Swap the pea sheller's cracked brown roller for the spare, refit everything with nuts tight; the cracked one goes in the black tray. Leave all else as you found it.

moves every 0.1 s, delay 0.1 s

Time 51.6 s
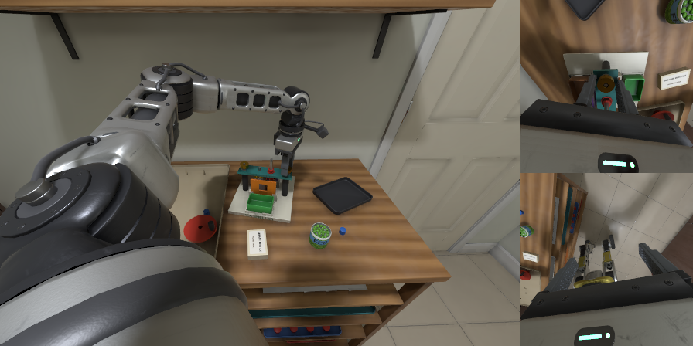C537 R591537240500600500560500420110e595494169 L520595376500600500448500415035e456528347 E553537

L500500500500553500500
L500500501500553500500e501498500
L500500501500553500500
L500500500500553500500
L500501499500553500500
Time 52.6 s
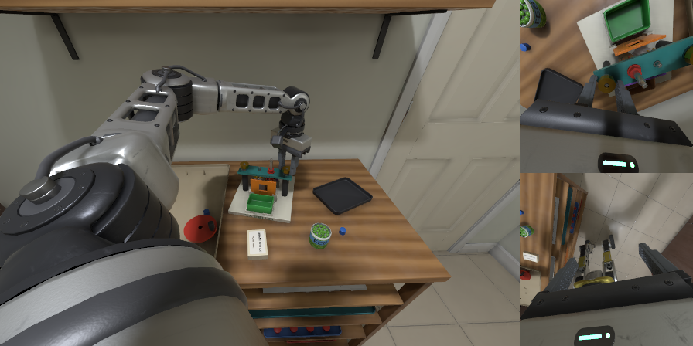C537 R591537240500600500560500420110e595494169 L520596376500600500432500573029e455530347 E553537

L500500500500461500500
L500500500500451500500
L500500500500448500500
L500499500500447500500
L500499500500447500500
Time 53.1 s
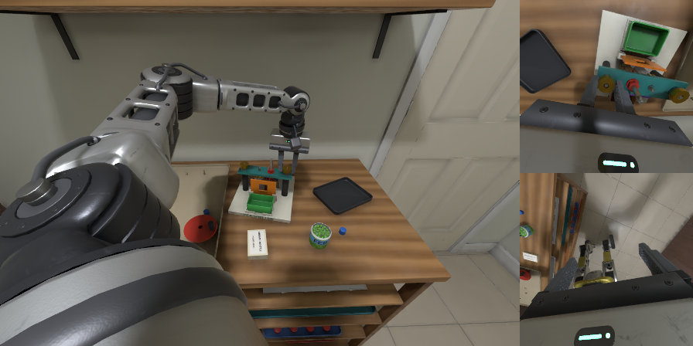C537 R591537239500600500560500420110e595494169 L520595376500600500401500513029e456528346 E553537

L500499500500447500500
L500499500500447500500e501497500
L500499500500447500500
L500499500500447500500
L500499500500447500500
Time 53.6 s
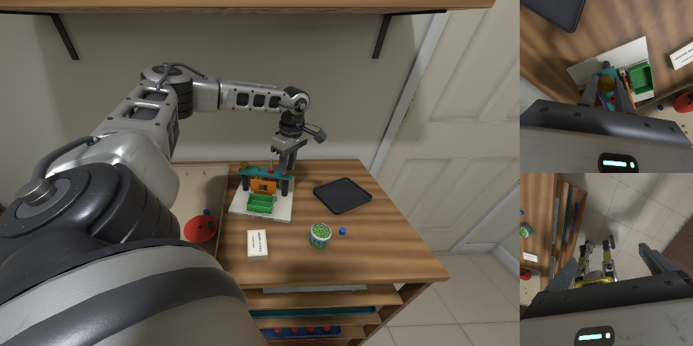C537 R591537240500600500560500420110e595494169 L520596376500600500435500424029e456528346 E553537

L500499500500447500500e501498500
L500499500500447500500
L500499500500447500500
L500499500500447500500
L500499500500447500500e501496500
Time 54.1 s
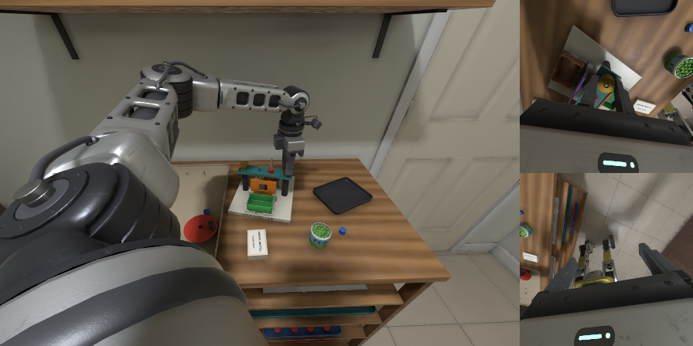C537 R591537239500600500560500420110e595494169 L520595376500600500519500402029e456528346 E553537

L500499500500447500500
L500499500500447500500
L500499500500447500500
L500499500500447500500
L500499500500446500500e502496500
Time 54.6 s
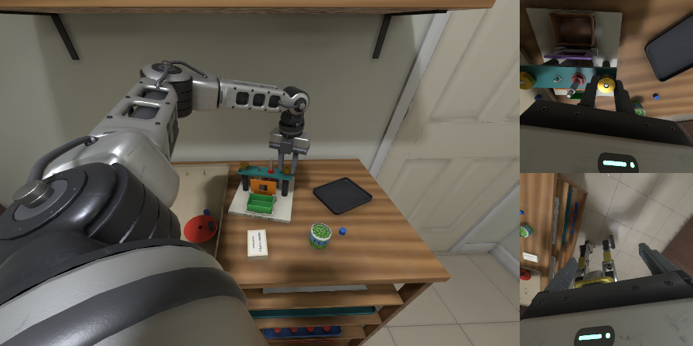C537 R591537240500600500560500420110e595494169 L520595376500600500596500472029e456527346 E553537

L500499500500446500500
L500499500500447500500
L500499500500447500500
L500499500500447500500
L500499500500447500500
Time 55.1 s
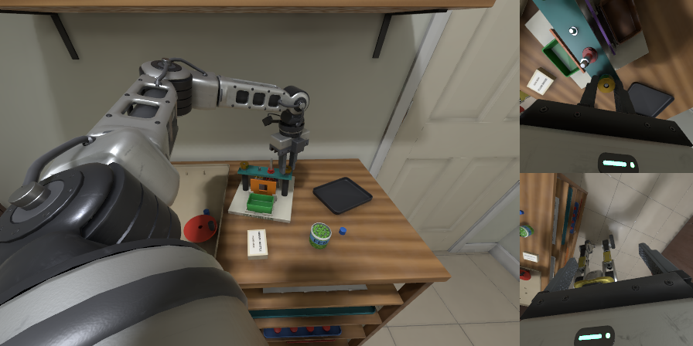C537 R591537239500600500560500420110e595494169 L520595376500600500582500558029e456526346 E553537

L500499500500449500500e502496500
L500499500500456500500
L500499500500466500500
L500499500500481500500
L500499500500493500500
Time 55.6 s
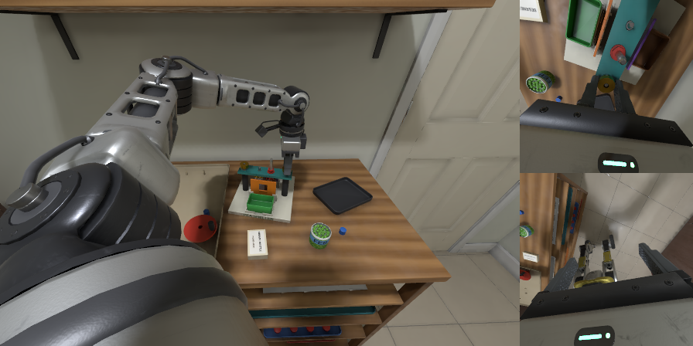C537 R591537240500600500560500420110e595494169 L520595376500600500501500600029e456525346 E553537

hold
hold
hold
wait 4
L500498500500513500510
L500498500500528500507
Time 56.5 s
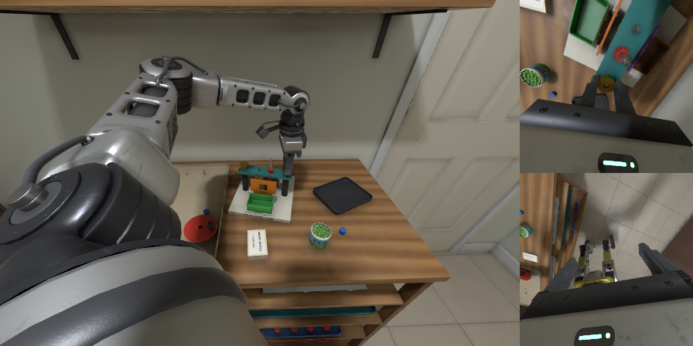C537 R591537239500600500560500420110e595494169 L520595376500600500497500600029e456525346 E553537

L500499499500541500500
L500501499500549500500
L500501500500552500500e501498500
L500500500500553501500
L501499500500553500500
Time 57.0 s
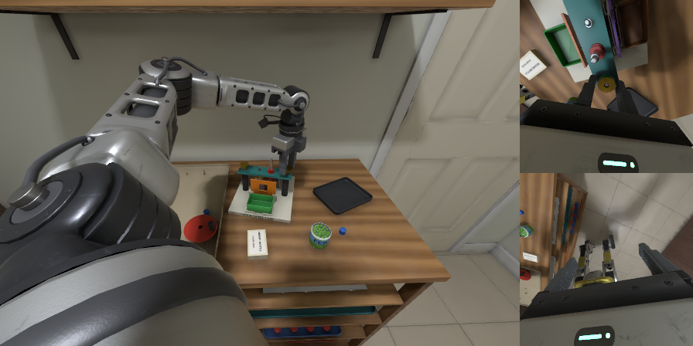C537 R591537239500600500560500420110e595494169 L520595376500600500565500576036e456526346 E553537

L500500500500553500500
L499501500500553500500
L500501500500553500500
L500500500500553500500e501498500
L500500500500553500500
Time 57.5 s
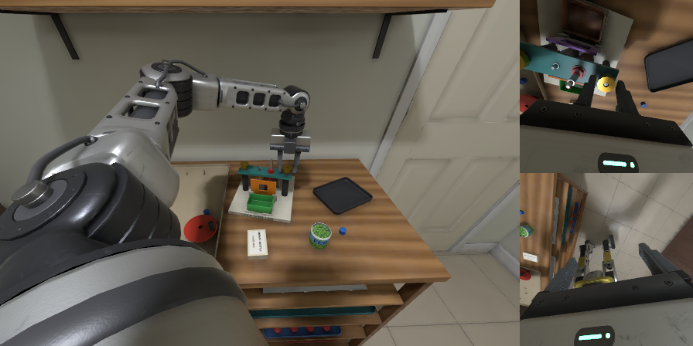C537 R591537239500600500560500420110e595494169 L521595376500600500597500477036e456527346 E553537

L500499500500553500500
L500500500500553500500
L500500500500553500500
L500500500500553500500
L500500500500553500500
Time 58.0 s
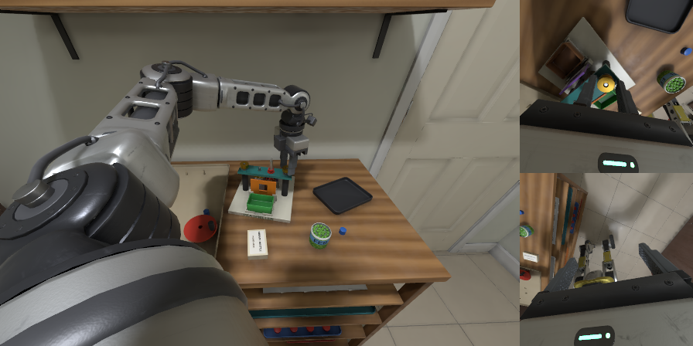C537 R591537239500600500560500420110e595494169 L520595376500600500543500410036e456527346 E553537

L500500500500553500500e501498500
L500500500500553500500
L500499500500553500500
L499500500500553500500
L500500500500553500500
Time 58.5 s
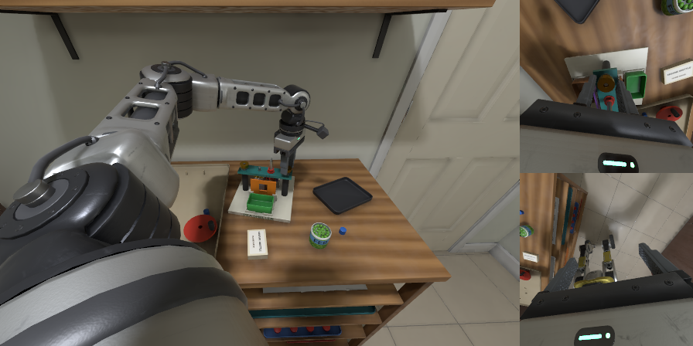C537 R591537239500600500560500420110e595494169 L520594376500600500447500415036e456528346 E553537

L500500500500553500500
L500501500500553500500e501497500
L500500500500553500500
L501499500500553500500
L500500500500553500500
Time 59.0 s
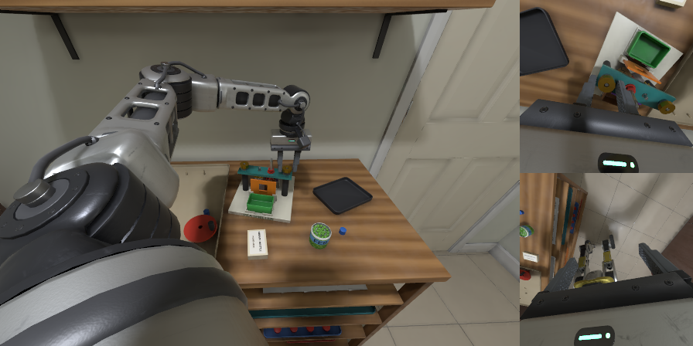C537 R591537240500600500560500420110e595494169 L521595376500600500400500498036e456528346 E553537

L500501501500551500500
L499501500500544501500
L500500500500532500464
L500500500500506500500
L500500500500480500500
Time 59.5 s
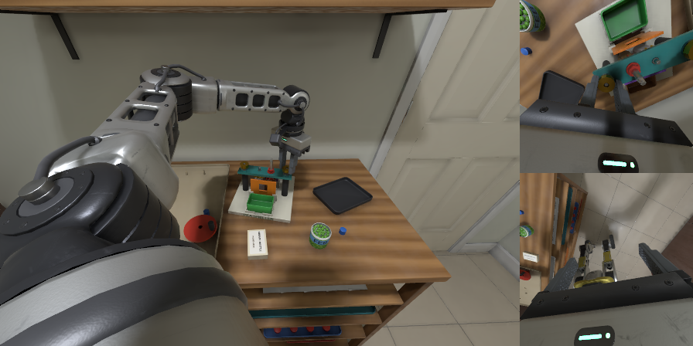C537 R591537239500600500560500420110e595494169 L520595376500600500433500574028e455529346 E553537

L500500500500461500500e501497500
L500500500500451500500
L500500500500448500500
L500500500500447500500
L500500500500447500500e501498500
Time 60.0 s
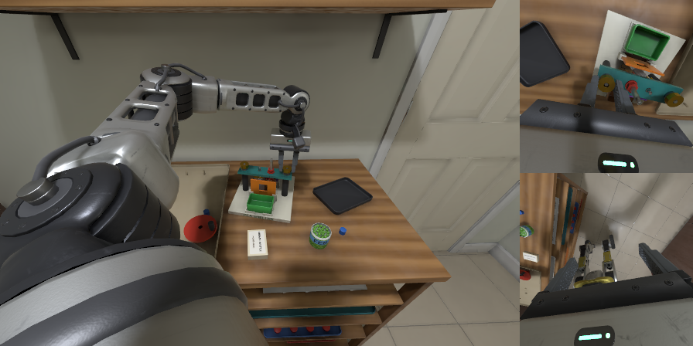C537 R591537240500600500560500420110e595494169 L520595376500600500401500514028e456529347 E553537

L500500500500447500500
L500500500500447500500
L500500500500447500500
L500500500500447500500e501497500
L500500500500446500500
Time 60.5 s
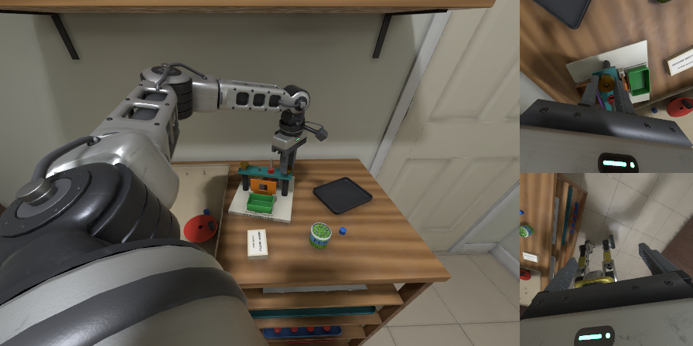C537 R591537239500600500560500420110e595494169 L520595376500600500435500424028e456528346 E553537

L500500500500446500500
L500500500500447500500
L500500500500447500500e501498500
L500500500500447500500
L500500500500447500500
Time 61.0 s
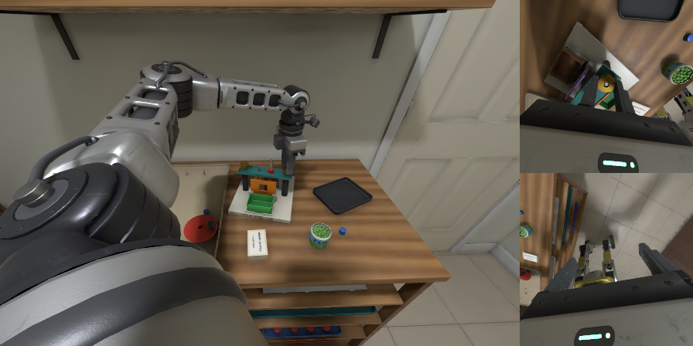C537 R591537239500600500560500420110e595494169 L520595376500600500538500408028e456527346 E553537

L500500500500447500500
L500500500500447500500e501497500
L500500500500447500500
L500500500500447500500
L500500500500447500500
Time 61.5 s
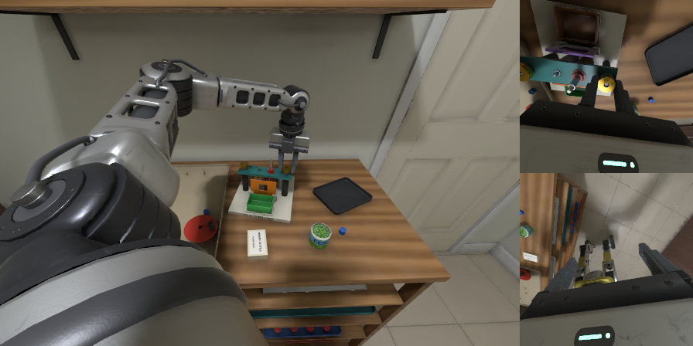C537 R591537240500600500560500420110e595494169 L520595376500600500596500472028e456527346 E553537

L500500500500447500500
L500500500500447500500e502496500
L500500500500447500500
L500500500500447500500
L500500500500447500500
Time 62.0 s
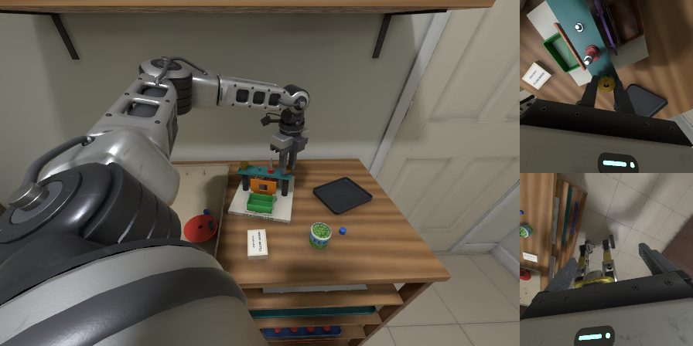C537 R591537239500600500560500420110e595494169 L520594376500600500569500572028e456526346 E553537

L500500500500448500500
L500500500500456500500
L500500500500466500500e502496500
L500500500500481500500
L500500500500493500500
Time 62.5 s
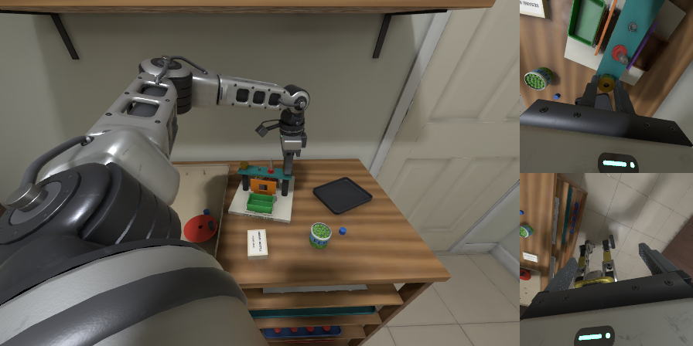C537 R591537240500600500560500420110e595494169 L520594376500600500497500600028e456525346 E553537

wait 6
L500501500
hold
hold
L500501500500514500510
L500501500500529500508
L500501500500541500500
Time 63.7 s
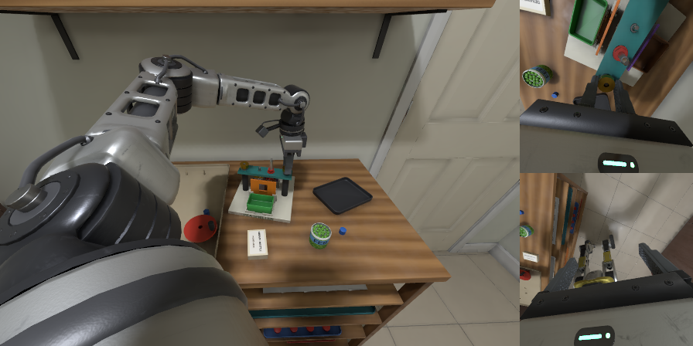C537 R591537240500600500560500420110e595494169 L520595376500600500502500600030e456525346 E553537

L500500500500549500500
L500499500500553500500
L501499500500554500500e501499500
L500500500500554500500
L500500500500554500500
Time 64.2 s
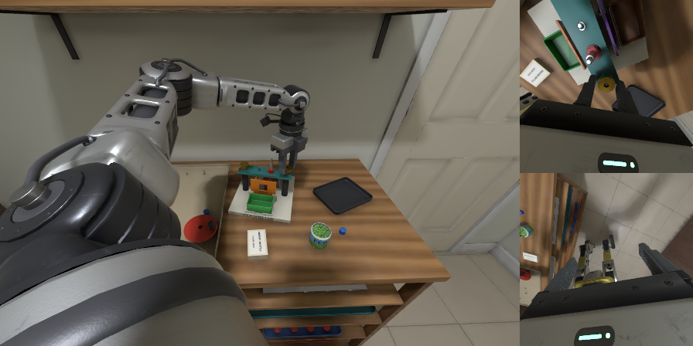C537 R591537240500600500560500420110e595494169 L520595376500600500580500560036e456526346 E553537

L500500500500554500500
L500500500500554500500
L500500500500554500500e501498500
L500501500500554500500
L501500500500554499500
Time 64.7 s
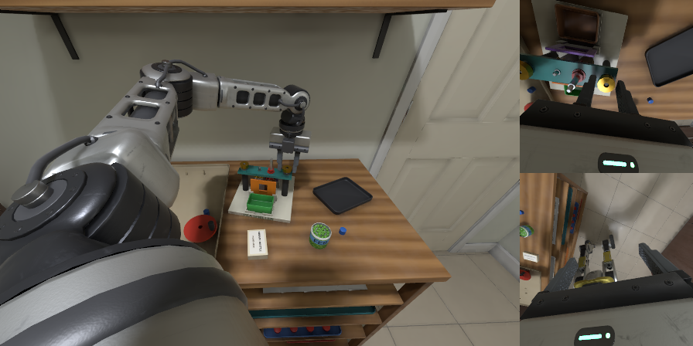C537 R591537240500600500560500420110e595494169 L520595376500600500593500464036e456527346 E553537

L500500500500554500500
L499500500500555500500
L500500500500554500500
L500500500500554500500e500500500
L500500500500554500500
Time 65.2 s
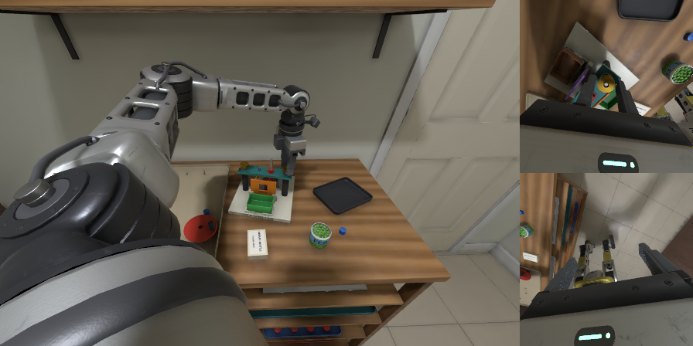C537 R591537240500600500560500420110e595494169 L520595376500600500518500402036e456528346 E553537

L500500500500554500500
L500500500500554500500e501498500
L500500500500554500500
L500499500500553500500
L500500500500545500500
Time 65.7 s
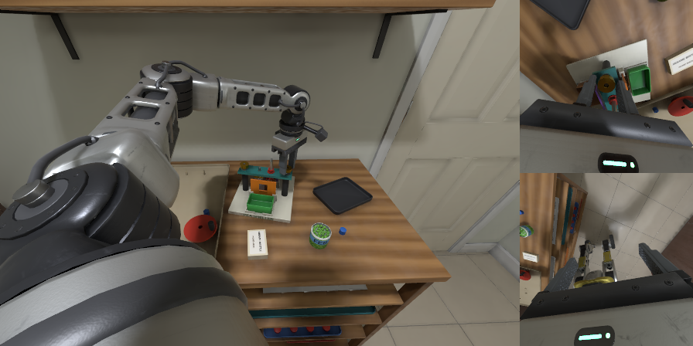C537 R591537239500600500560500420110e595494169 L521595376500600500426500433036e456527346 E553537

L500500500499532500464
L500500500500506500500
L500500500500480500500
L500500500500460500500
L500500500500450500500e501497500
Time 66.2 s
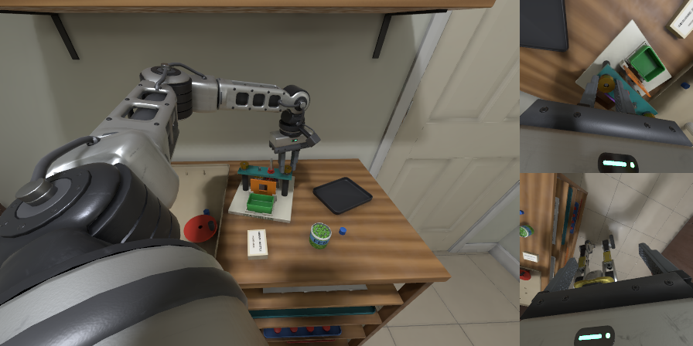C537 R591537240500600500560500420110e595494169 L520595376500600500408500460029e456528346 E553537

L500500500500447500500
L500500500500446500500
L500500500500446500500
L500500500500446500500
L500500500500446500500e501498500
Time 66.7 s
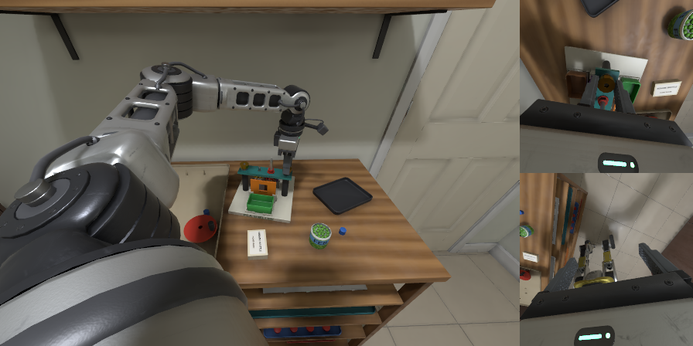C537 R591537240500600500560500420110e595494169 L520595376500600500472500404029e456528346 E553537

L500500500500446500500
L500500499500446500500
L500500499500446500500e501497500
L500500499500446500500
L500500499500446500500
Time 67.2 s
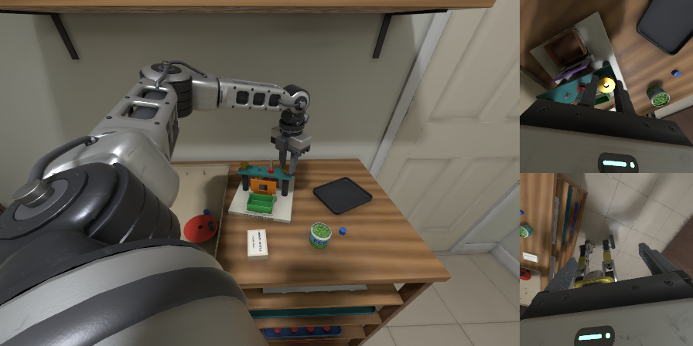C538 R591537239500600500560500420110e595494169 L520595376500600500574500433029e456527346 E553537

L500500499500446500500
L500500499500446500500
L500500499500446500500e502496500
L500500499500446500500
L500500499500446500500
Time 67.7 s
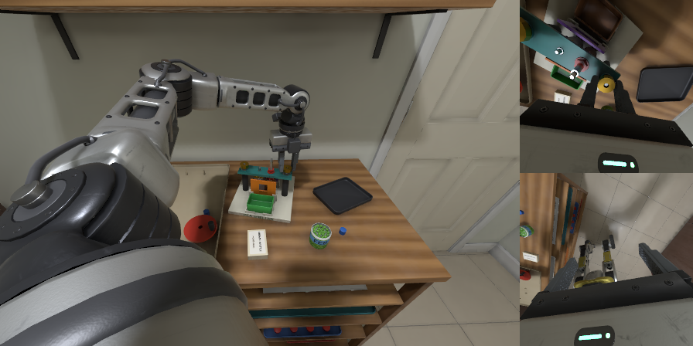C537 R591537239500600500560500420110e595494169 L520594376500600500596500528029e456526346 E553537

L501500499500446500500
L501500499500446500500
L501500499500447500500e502497500
L500500500500454500500
L501500500500465500500
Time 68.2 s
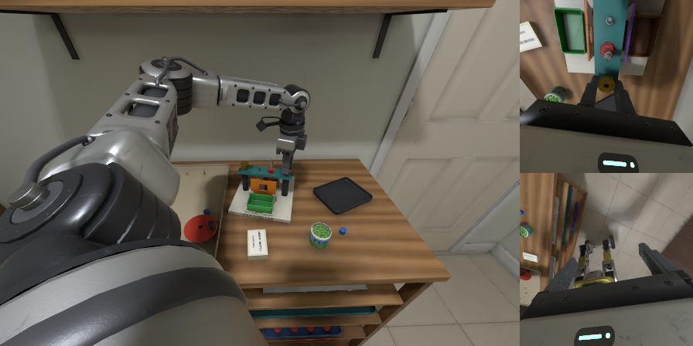C537 R591537239500600500560500420110e595494169 L520594376500600500528500596029e456525346 E553537

L501497500500481500500
L500495500500494499500
L500495500500499499500
hold
hold
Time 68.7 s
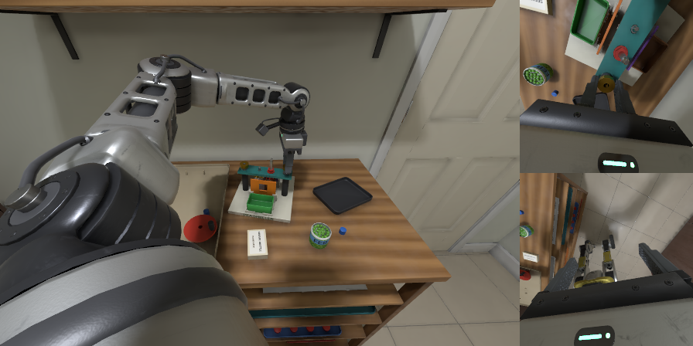C537 R591537239500600500560500420110e595494169 L520593376500600500495500600029e456525346 E553537

hold
L500492500
L499483500500501500500
L495473501500507500500
L487469502500514500500
